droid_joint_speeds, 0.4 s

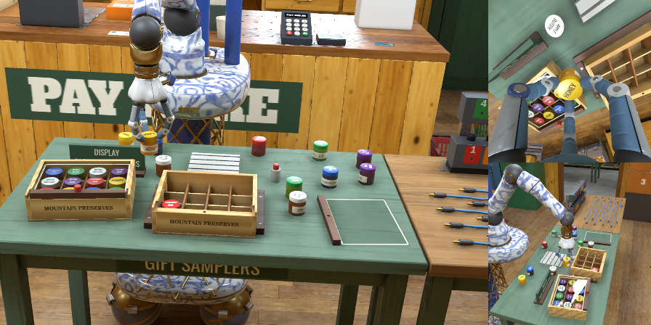R joints 13 33 12 103 -9 46 -25, 522 -31 163, -1 0 -100, 88 47 0, 37, tips 0 -27 146, 23 13 146, -23 13 146. Torso joints 591. Base. Camera 1915 210 760, -90 0 -43, -2 100 4

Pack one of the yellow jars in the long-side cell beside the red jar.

[-0.53, 0.55, -0.18, -1.02, 0.09, 0.42, 0.91, 0.84, 0.000, 0.000, 0.000, 0.000, 0.000, 0.000, 0.000, 0.000, 0.000, 0.000, 0.000, 0.000, 0.000]
